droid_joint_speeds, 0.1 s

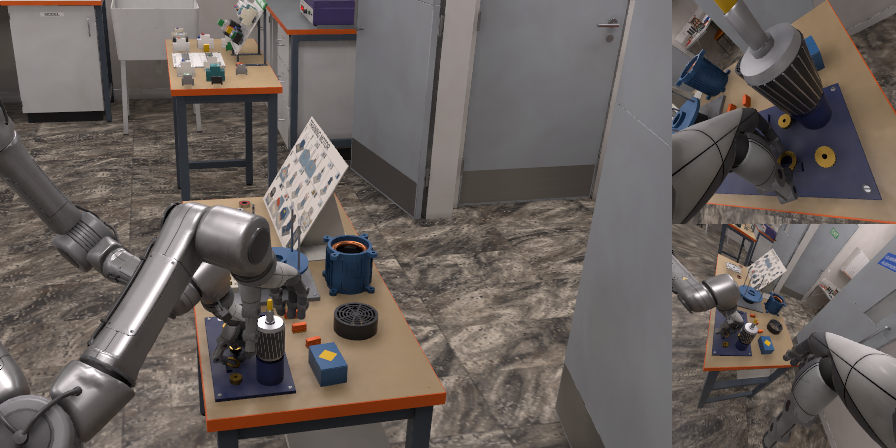R joints 31 48 -14 121 69 -87 -2, 590 -251 307, 0 0 -100, 62 79 0, 104, tips 9 -10 133, 25 112 135, 7 113 135, -11 113 131. L joints 27 14 -51 91 6 -97 79, 562 74 18, -26 -4 -97, -87 -43 25, 12, tips 16 -31 122, 18 -72 124, 7 -47 76, -11 -43 67. Torso joints 851. Base. Camera 453 -1247 963, 21 88 -43, 98 -22 4

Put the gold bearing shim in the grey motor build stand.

[0.00, 0.00, 0.00, 0.00, 0.00, 0.00, 0.00, 0.00, 0.000, 0.000, 0.000, 0.000, 0.000, 0.000, 0.000, 0.000, 0.000, 0.000, 0.000, 0.000, 0.00, 0.00, 0.00, 0.00, 0.00, 0.00, 0.00, 1.00, 0.000, 0.000, 0.000, 0.000, 0.000, 0.000, 0.000, 0.000, -0.010, 0.000, 0.000, -0.010, 0.000, 0.000, 0.000, 0.00]
